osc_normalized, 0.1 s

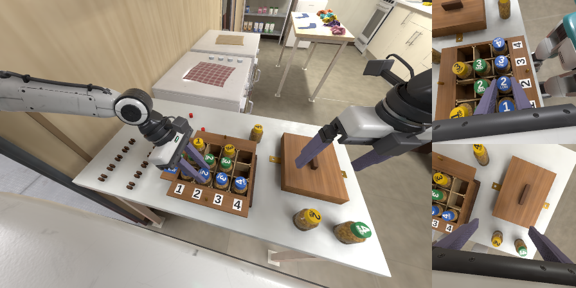R 399 -198 189, 11 2 -99, 20 -98 0, 128. L 344 115 89, 0 -50 -86, -100 0 0, 34. Base. Head 15 51. Camera 143 19 501, 61 16 -78, 26 -97 0

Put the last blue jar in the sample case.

[0.080, 0.066, 0.010, 0.003, -0.008, -0.001, -0.37, 0.001, 0.003, 0.038, 0.005, 0.008, 0.021, 0.20, 0.000, 0.000, 0.000, 0.000, 0.000]
